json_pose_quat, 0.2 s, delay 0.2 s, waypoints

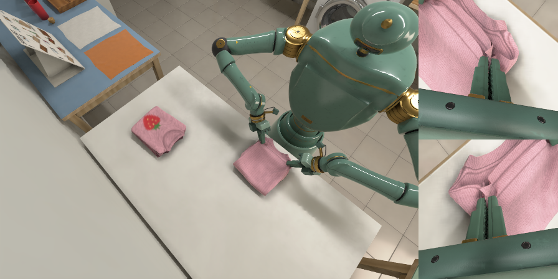R 406 -87 41, 18 56 -81, 29 75 59, 3. L 408 79 38, 18 -57 -80, -27 75 -60, 3. Base. Camera 865 30 948, -28 -31 -91, -70 71 -2
{"right": {"position": [0.406, -0.087, 0.041], "rotation": [0.042, 0.168, 0.935, 0.308], "gripper": 0.003}, "left": {"position": [0.408, 0.079, 0.038], "rotation": [0.043, -0.161, 0.935, -0.313], "gripper": 0.003}, "base": [0.000, 0.000, 0.000]}

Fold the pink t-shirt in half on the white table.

{"right": {"position": [0.415, -0.088, 0.041], "rotation": [0.040, 0.169, 0.936, 0.307], "gripper": 0.000}, "left": {"position": [0.417, 0.079, 0.039], "gripper": 0.000}, "base": [-0.008, 0.000, 0.000]}
